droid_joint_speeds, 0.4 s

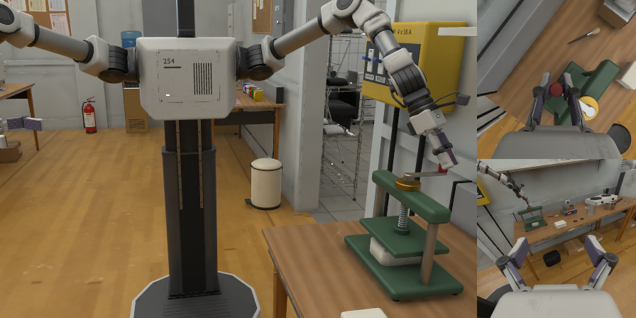R joints 124 43 79 62 -79 49, 630 -366 388, 40 92 -7, 91 -40 -9, 96. L joints 131 37 80 107 23 -118, 669 595 290, 46 32 -83, 57 -82 0, 21. Torso joints 772. Camera 1516 -64 594, -94 16 -30, 16 99 0

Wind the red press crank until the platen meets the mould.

[0.03, 0.03, 0.03, -0.03, 0.01, -0.01, 0.00, -0.33, -0.51, -0.47, 0.90, 0.08, -0.40, 1.00, 0.000]
